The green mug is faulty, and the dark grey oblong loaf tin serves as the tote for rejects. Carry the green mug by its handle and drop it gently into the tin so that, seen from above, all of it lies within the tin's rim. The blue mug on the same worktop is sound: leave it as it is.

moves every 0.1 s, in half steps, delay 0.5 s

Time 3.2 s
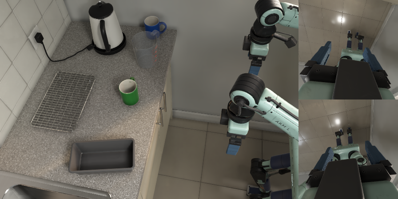C555 R576694416500600500522500597094e643667416 L549699352500600500522500597094e608674320

hold
R500494500e498494511 L500494500e500494500
R498478501e498480531 L497478500e499478498
R497458502e496462548 L496458501e498456497
R494442502e493448553 L494442502501500502500e496440495
R494436502500500500500e489444551 L494436502e497434492
R497442500e490446550 L497440500e499434488
R502452499e494448552 L502452499e502434486
R503470498e499452556 L504470499499500498500e507436480
R504488499e501470542 L504490499
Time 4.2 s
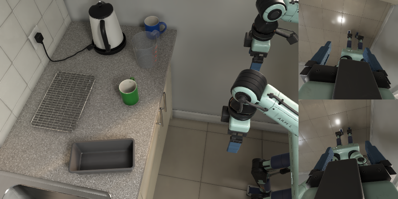C555 R576689416500600500522500598094e643665420 L549694352500600500522500597094e607671320

hold
hold
hold
hold
hold
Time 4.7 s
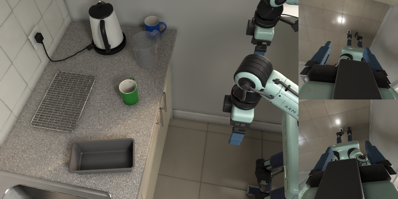C555 R575678416499600500522500597094e641653432 L549682352499600500522500597094e607656317

R480502507498498501500
R471506512499496506500
R451512522498494511500
R430520533499490518500
R404532545496488525500
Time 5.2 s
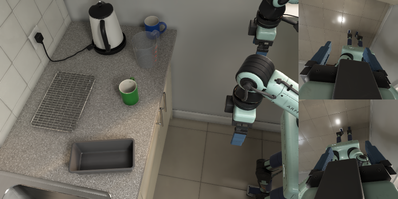C555 R576678416500600500522500598094e641651435 L550683352500600500522500598094e608654316

R391542555496484531500
R386552558495482536500
R389556559496480538500
R393560558496480541500
R395562557496478541500
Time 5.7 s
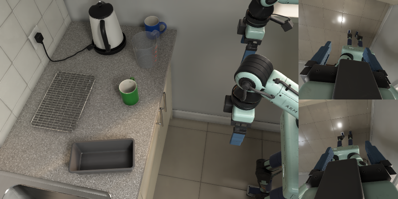C555 R566681421492600499517503598094e639651433 L549683352500600500522500598094e608654316

R398566554494478542500
R401566552494478542500
R405568549494478542500
R406568548495478544500
R406572548495478544500
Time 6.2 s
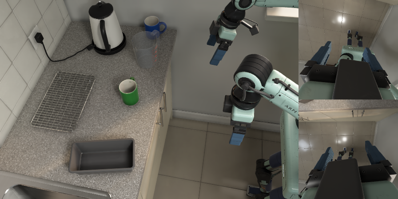C555 R541693433466594492501509600094e634652435 L549683352500600500522500598094e608654316

R405574547494480542500
R407578545496480541500
R404578542495480539500
R403580538495480539500
R404580532493482538500
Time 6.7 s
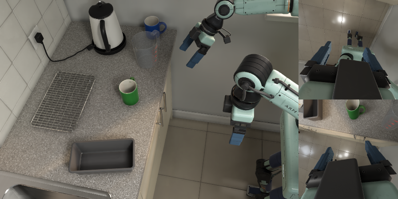C555 R519708445441578480480510597094e627655438 L549683352500600500522500598094e608654316

R405580524495484536500e416604548
R406574515496486531500
R414564502498490521500
R427552493498494511500
R448534487
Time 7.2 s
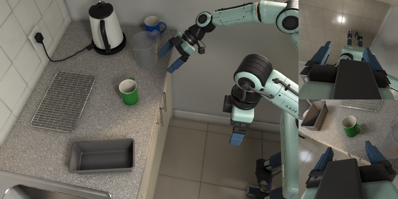C555 R497726454425557466462505593094e610668447 L549683352500600500522500598094e608654316

R466520485
R483508490
hold
hold
hold
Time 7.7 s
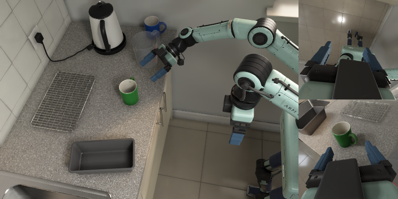C555 R479741457420543459454500589094e593691454 L549683352500600500522500598094e608654316

R494504495
R484512489
R469522478498502501500
R457530473
R454530472
R458526477
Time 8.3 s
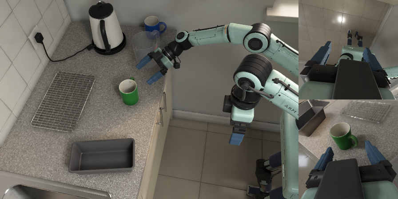C555 R475743455420543458454500589094e589696453 L549683352500600500522500598094e608654316

R468516484
R480510487
R492504489
R500504487500502500500
R512498486501504502500
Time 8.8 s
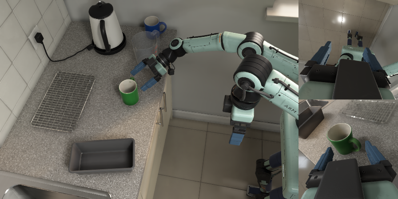C555 R468749451419542459455501589094e584704450 L549683352500600500522500598094e608654316

R522498486501506502500
R531496484500508500500
R532498483500510500494
R531498484500510500500
R526500488500510500481
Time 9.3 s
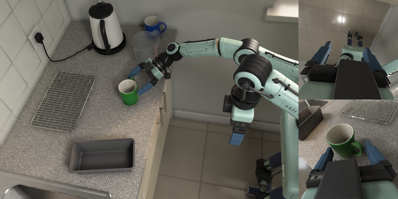C555 R464751447419542459455501589094e581709448 L549683352500600500522500598094e608654316

R523498488499510498500
R521498484499510498485
R517498480500510500500
R514498479502510499478
R510500480500508500500e509484498
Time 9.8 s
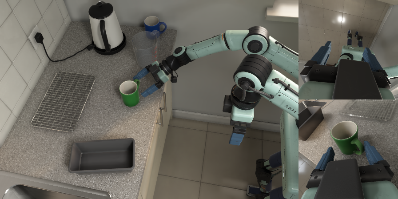C555 R471750444416541465462500592073e587696450 L549683352500600500522500598094e608654316

R505498484500506500500e505488496
R503500488500504500500e502494499
hold
hold
hold
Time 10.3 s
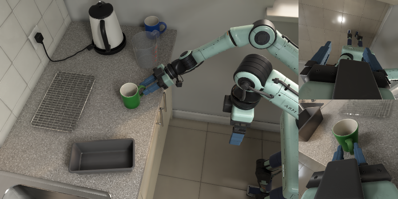C555 R475750440414542472469500595032e592691453 L549683352500600500522500598094e608654316

hold
R500500503500498500500
R498502504500496500500
R496502508500494500500
R498504507499492498500
R498502507
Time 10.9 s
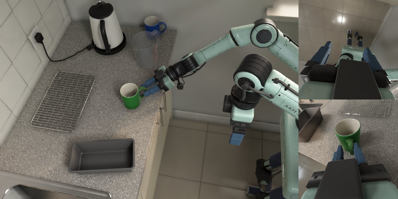C555 R476749438413542474472500596032e592689452 L549683352500600500522500598094e608654316

R498502504
R498500504
hold
hold
R500500500502500499468
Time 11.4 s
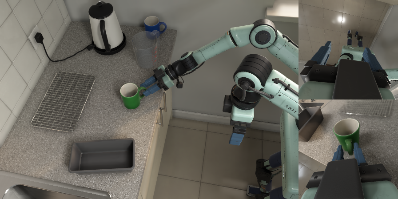C555 R475750439414542471469500595032e592690452 L549683352500600500522500598094e608654316

hold
hold
hold
hold
hold
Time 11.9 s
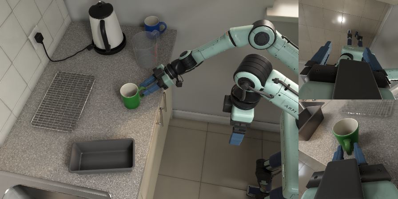C555 R475750440414542470467501595032e591690452 L549683352500600500522500598094e608654316

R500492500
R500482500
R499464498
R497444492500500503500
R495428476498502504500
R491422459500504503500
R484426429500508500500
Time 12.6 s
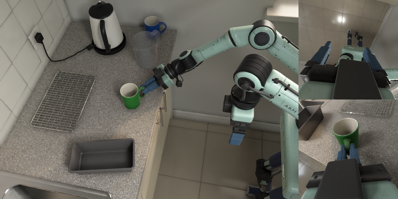C555 R475750440415543470467501595014e591690451 L549683352500600500522500598094e608654316

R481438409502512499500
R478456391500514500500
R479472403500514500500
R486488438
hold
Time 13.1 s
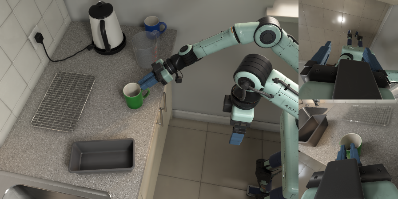C555 R474736435414542471469500595015e593684447 L549683352500600500522500598094e608654316

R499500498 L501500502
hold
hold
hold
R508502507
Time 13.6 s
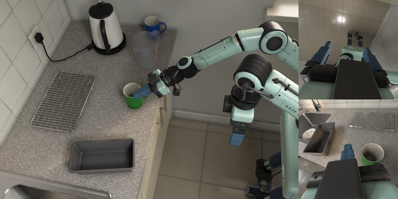C555 R470728416412542479477500597000e592678435 L549683352500600500522500598094e608654316

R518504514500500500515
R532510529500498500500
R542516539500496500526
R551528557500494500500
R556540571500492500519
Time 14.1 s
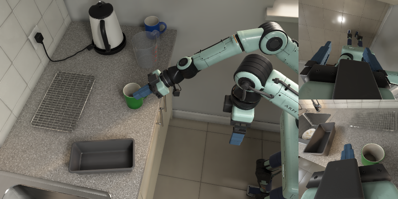C555 R470728416412542479477500597000e592678434 L549683352500600500522500598094e608654316

R555550579500492500500
R549560578500494500503
R535560569
R521556557
R505542536
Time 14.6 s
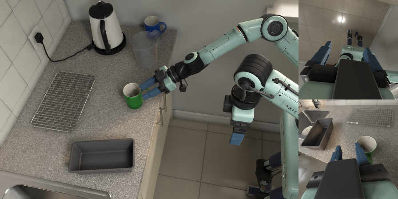C555 R478732424412543477475500597055e597681451 L549683352500600500522500598094e608654316

R494530519
R491516504
R494508502
hold
hold
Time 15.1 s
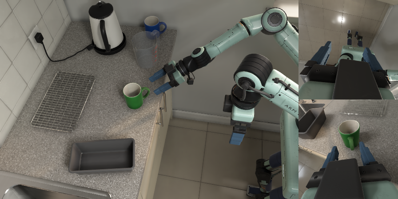C555 R487744440413543475472500596062e606692470 L549683352500600500522500598094e608654316

hold
R489504496500498500500
R480510493501498502477
R469516488
R464518489500500503489
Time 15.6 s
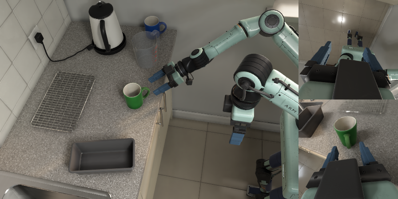C555 R486747442413543475472500596062e605696472 L549683352500600500522500598094e608654316

R470514490
R478510494
hold
hold
hold
R500500500499500498464
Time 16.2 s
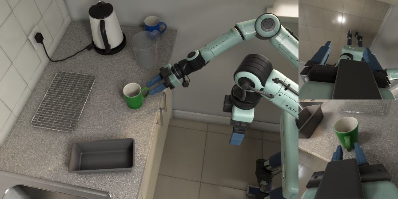C555 R481749440413542474471500596036e600698470 L549683352500600500522500598094e608654316

hold
hold
hold
hold
hold
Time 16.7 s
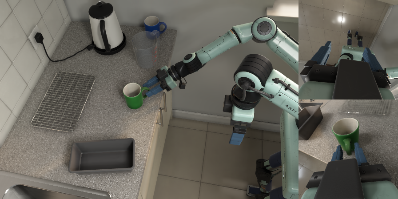C555 R478751439413541474471500596036e598700468 L549683352500600500522500598094e608654316

R501492502
R500484500
R499466498
R496446491501500502500
R493428480
R488418461501502502500
R481420434500504503500
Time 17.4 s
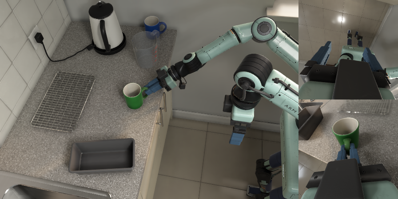C555 R478751439413542473471501596014e598699467 L549683352500600500522500598094e608654316

R474430412500506503500
R469450396498506501500
R466464388500508500500
R463480385500508500500
R464490382501508502500
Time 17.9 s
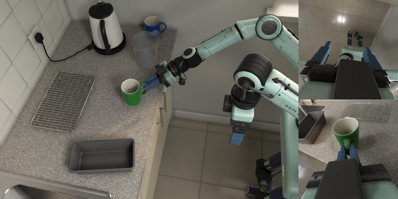C555 R477739436413543474471500596014e598687458 L549683352500600500522500598094e608654316

R465496384500508503500
R464498382500506503500
R464496382498508501500
R464494382501506502500e485548324
R465490386501506502500e489568343
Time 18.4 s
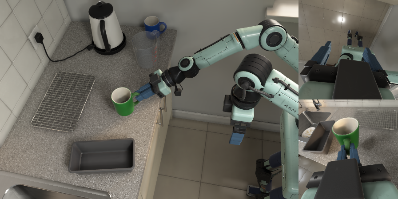C555 R470729414412543479477500597014e592679436 L549683352500600500522500598094e608654316

R467492397502506503500
R475494416
R479496433500504503500
R485496454
R490498470
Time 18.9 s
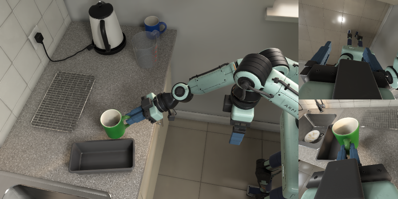C555 R462729388411543484482500598014e587684403 L549683352500600500522500598094e608654316

R495498486
hold
hold
hold
R500504500500500503500
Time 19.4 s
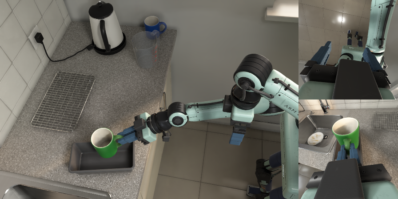C555 R457728369411543487485499599014e584700383 L549683352500600500522500598094e608654316

R497514500
R496534498
R493550500500498503500
R492562499498498504500
R490562500
R492558499
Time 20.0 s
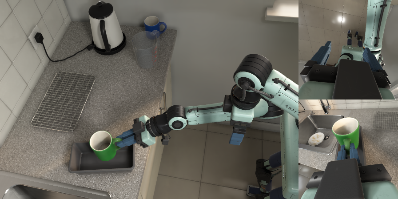C555 R456728367411543487485499599014e583702383 L549683352500600500522500598094e608654316

R493550500
R494540499
R497532500
R499520498
R499512498
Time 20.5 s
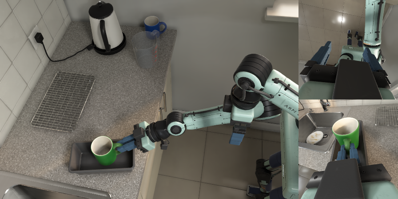C555 R455740367410541486485500599014e582706384 L549683352500600500522500598094e608654316

hold
hold
hold
R497500500500500500513
hold
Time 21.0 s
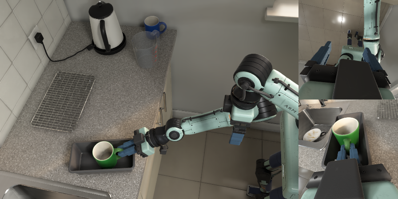C555 R454749367410541486485500599014e580710385 L549683352500600500522500598094e608654316

hold
R500500500
hold
hold
R504496502
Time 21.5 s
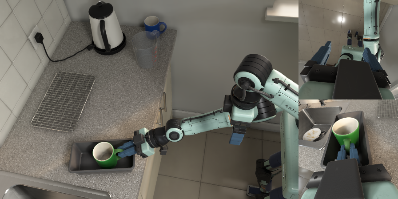C555 R454750367410542486485500599014e579711385 L549683352500600500522500598094e608654316

R510490503
R522476506
R540460507
R560442513
R580428513
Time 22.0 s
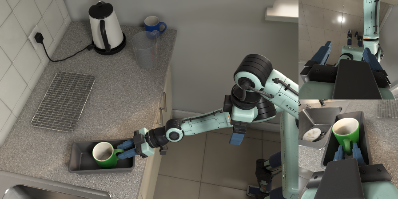C555 R454750367410541486485500599027e579712385 L549683352500600500522500598094e608654316

R586424518500498500505e554374572
R584432519e557394565
R568448521499500498540e549424551
R549468518500500497540e537450532
R528484514500500497532
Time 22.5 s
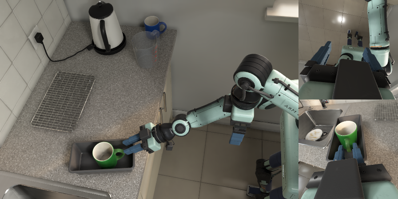C555 R461742369410541486485500599027e583696390 L549683352500600500522500598094e608654316

hold
R502498503
hold
hold
hold
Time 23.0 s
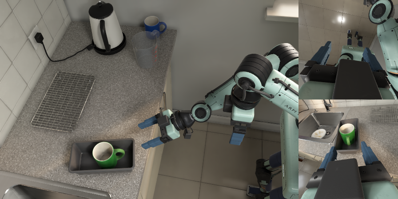C555 R477729373410541485484500599087e594674403 L549683352500600500522500598094e608654316

hold
hold
hold
hold
hold
